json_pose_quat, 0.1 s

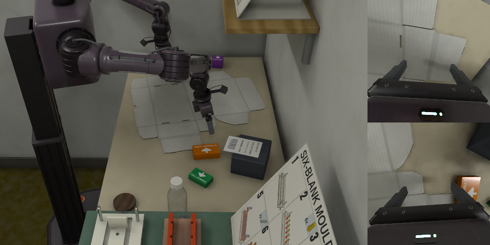R 532 -125 62, 17 -5 -98, -7 -100 4, 110. L 441 353 60, 0 0 -100, 0 100 0, 110. Base. Camera 131 -1415 1174, 17 75 -64, 97 -24 -2
{"right": {"position": [0.532, -0.125, 0.062], "rotation": [0.021, 0.996, -0.031, 0.086], "gripper": 0.110}, "left": {"position": [0.441, 0.353, 0.060], "rotation": [0.001, 0.000, -1.000, 0.001], "gripper": 0.110}, "base": [0.000, 0.000, 0.000]}

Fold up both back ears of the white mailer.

{"right": {"position": [0.532, -0.125, 0.056], "rotation": [0.021, 0.996, -0.032, 0.087]}, "left": {"position": [0.440, 0.353, 0.054]}}
